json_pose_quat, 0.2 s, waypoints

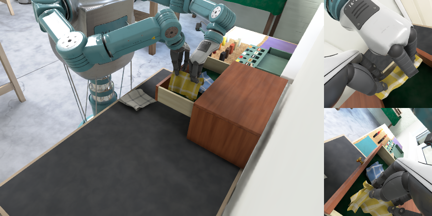R 546 -39 228, 10 -4 -99, -3 100 -5, 3, tips 14 34 126, 20 51 126, 5 54 126. L 621 -45 229, 5 -5 -100, -3 100 -5, 3, tips 15 -32 125, 23 -49 125, 4 -50 125. Base. Camera 926 -669 687, -43 61 -67, 78 62 6
{"right": {"position": [0.546, -0.039, 0.228], "rotation": [0.048, -0.017, 0.998, -0.023], "gripper": 0.003, "thumb": [0.014, 0.034, 0.126], "index": [0.020, 0.051, 0.126], "middle": [0.005, 0.054, 0.126]}, "left": {"position": [0.621, -0.045, 0.229], "rotation": [0.026, -0.013, 0.999, -0.024], "gripper": 0.003, "thumb": [0.015, -0.032, 0.125], "index": [0.023, -0.049, 0.125], "middle": [0.004, -0.050, 0.125]}, "base": [0.000, 0.000, 0.000]}

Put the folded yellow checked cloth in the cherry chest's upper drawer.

{"right": {"position": [0.545, -0.041, 0.216], "rotation": [0.049, -0.015, 0.998, -0.047], "gripper": 0.000, "thumb": [0.016, 0.055, 0.119], "index": [0.020, 0.040, 0.122], "middle": [0.005, 0.046, 0.123]}, "left": {"position": [0.620, -0.046, 0.216], "rotation": [0.026, -0.012, 0.998, -0.049], "gripper": 0.000, "thumb": [0.016, -0.049, 0.120], "index": [0.020, -0.038, 0.121], "middle": [0.005, -0.045, 0.123]}}
